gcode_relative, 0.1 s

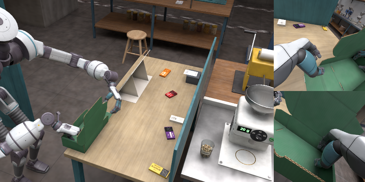R 656 -94 821, 30 3 -95, 95 10 30, 45, tips 21 26 153, 30 91 155, 5 91 155. L 711 229 867, -20 -71 -67, -98 15 13, 42, tips 22 -27 153, 29 -89 154, 6 -90 154. Base. Camera 1396 -1086 2135, -27 75 -60, 93 36 3

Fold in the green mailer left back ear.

T1 G91 G1 X-2.1 Y4.8 Z1.1 A-0.2 B1.2 C0.5 S44.9
T2 G91 G1 X0.0 Y0.0 Z0.0 A0.0 B0.0 C0.0 S42.0
